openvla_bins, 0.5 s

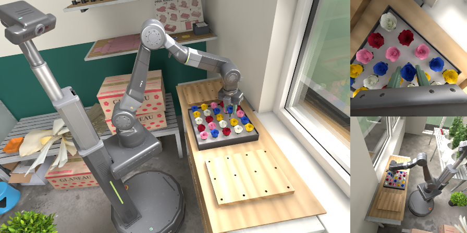R 287 -31 1025, 20 70 68, 78 30 -54, 34. Base. Camera 751, -12 -78 -62

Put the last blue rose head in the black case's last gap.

132 149 145 128 128 128 121 128 128 128
